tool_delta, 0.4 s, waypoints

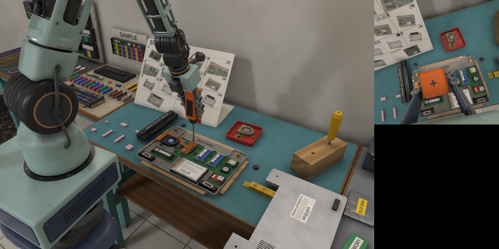R 13 536 885, 23 93 29, 81 -2 -58, 41. Base. Camera 709, -1 56 83, 100 2 0

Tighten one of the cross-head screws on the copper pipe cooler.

R496500506500499500491 B500500500
